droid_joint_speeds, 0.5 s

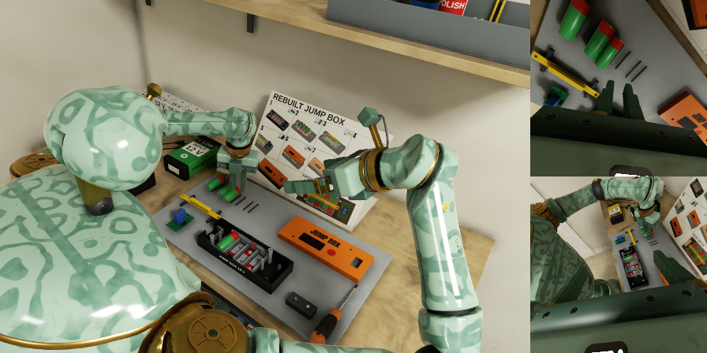R joints 85 50 -35 110 -85 100 -49, 417 -136 384, -5 84 -53, 100 0 -9, 110. L joints 88 36 -76 92 121 -120 -52, 538 187 98, 1 1 -100, 55 -84 0, 17. Torso joints 284. Base. Camera -56 -440 804, 59 52 -61, 69 -72 5

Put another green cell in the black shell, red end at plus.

[0.00, 0.00, 0.00, 0.00, 0.00, 0.00, 0.00, 0.00, 0.15, 0.08, -0.17, -0.07, 0.05, 0.13, 0.89, 0.48, 0.000, 0.000, 0.000, 0.000]
